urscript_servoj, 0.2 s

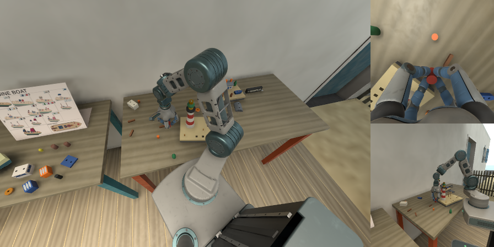R joints 68 -82 20 119 0 40 49, 456 -72 81, 1 0 -100, 81 -58 1, 19, tips 0 -19 157, 17 0 158, 0 19 157, -21 0 157. Torso joints 591. Base. Head -35 54. Camera -1 121 753, 48 -34 -81, -58 -82 0
servoj([1.1826, -1.4297, 0.3571, 2.0710, 0.0080, 0.7013, 0.8600])
rq_move(225)
set_thumb([0.000, -0.019, 0.157])
set_index([0.017, 0.000, 0.158])
set_middle([0.000, 0.019, 0.157])
set_ring([-0.021, 0.000, 0.157])
set_torso([0.591])
set_base([0.000, 0.000, 0.0000])
set_head([-0.6156, 0.9479])

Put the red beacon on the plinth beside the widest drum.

servoj([1.2699, -1.4964, 0.2197, 2.2341, 0.0021, 0.6849, 0.8432])
rq_move(249)
set_thumb([0.000, -0.011, 0.153])
set_index([0.001, 0.000, 0.150])
set_middle([0.000, 0.005, 0.150])
set_ring([-0.005, 0.000, 0.150])
set_base([0.000, 0.000, -0.0003])
